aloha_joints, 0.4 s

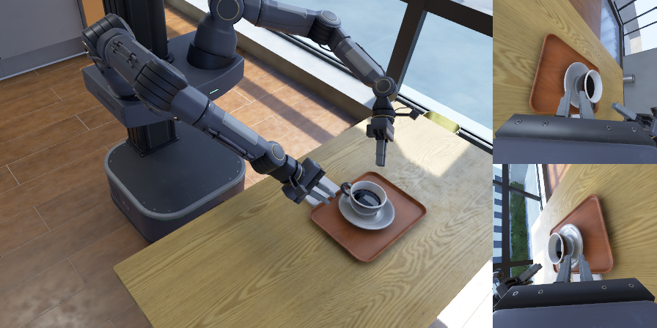R joints 5 79 23 70 42 2 -35, 669 65 102, 51 60 -62, -10 -67 -73, 14. L joints 55 87 71 60 -51 43 -3, 677 296 102, 54 -58 -61, 2 -72 70, 15. Torso joints 314. Camera 1068 -629 945, -52 50 -69, 66 75 5
[0.956, 1.514, 1.241, 1.050, -0.891, 0.748, -0.046, 0.14, 0.082, 1.377, 0.404, 1.228, 0.741, 0.028, -0.614, 0.12, 0.314]

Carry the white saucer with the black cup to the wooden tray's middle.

[0.961, 1.519, 1.255, 1.052, -0.906, 0.757, -0.042, 0.14, 0.084, 1.374, 0.404, 1.232, 0.741, 0.030, -0.615, 0.12, 0.315]
